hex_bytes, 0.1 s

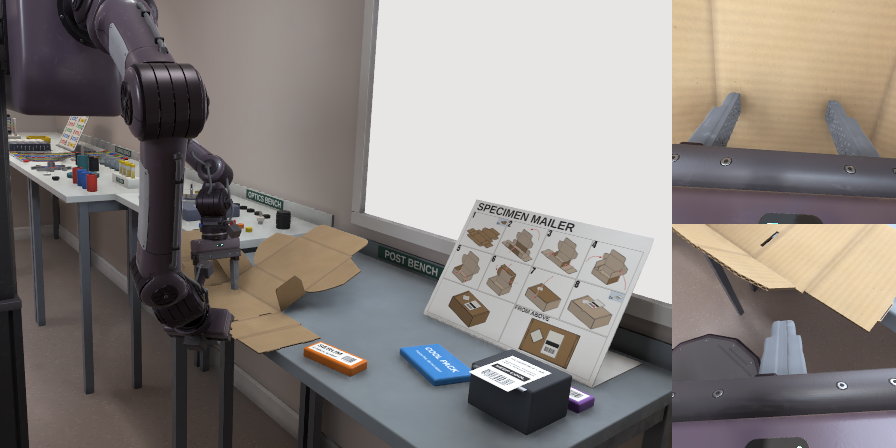R -206 479 1087, 13 62 77, 99 -4 -14, 0. L -261 489 1413, 9 99 -12, -79 0 -61, 80. Base. Camera 505, 1 22 98, 100 -6 0

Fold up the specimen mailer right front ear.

8137778A4800800800FF380080080080080080045F800800800
